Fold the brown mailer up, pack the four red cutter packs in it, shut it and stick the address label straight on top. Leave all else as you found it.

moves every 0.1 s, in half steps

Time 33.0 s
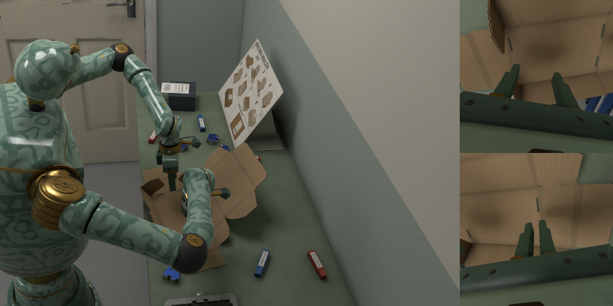C538 R500795535497597524552522417000e497734454 L479791575507599493510492401064e431707631

R538474435537468501500 L526536489511442517500
R546478451536460499500 L520554491509454513500
R559488471532452497500 L512570496506474508500
R566496492528446494500 L504572498
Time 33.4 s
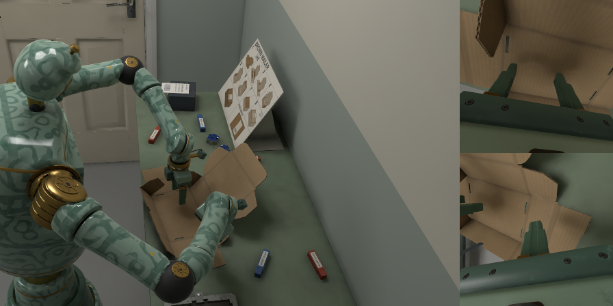C538 R511791526487588546575539446000e490735434 L483804573499600501538501408064e439712619

R574498506525448491500 L500556500
R578500515522456491500 L498534501
R584502526513474495500 L498524501
R581506534505490497500 L500522500
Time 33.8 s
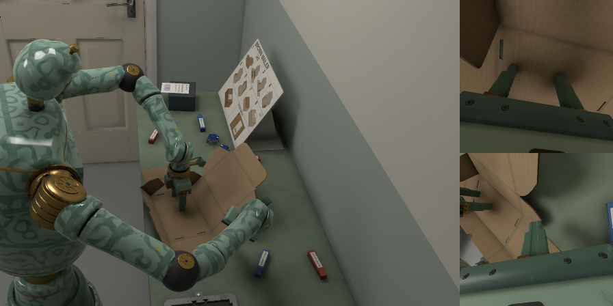C538 R529791530477581553587542473000e493738445 L483810573500600501538501408064e440718618

R552506525 L500524500
R519504510
hold
hold
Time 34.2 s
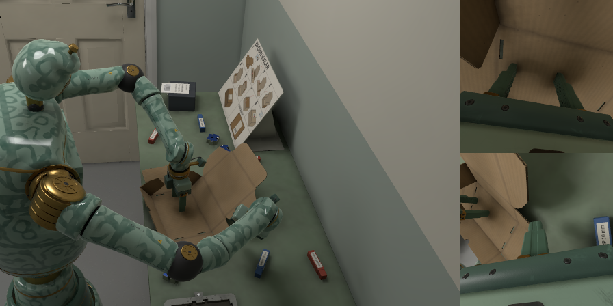C538 R533791532478582553587541474000e494739452 L483810573500600501538501408064e440718617

hold
hold
R504502500
R505504502
hold
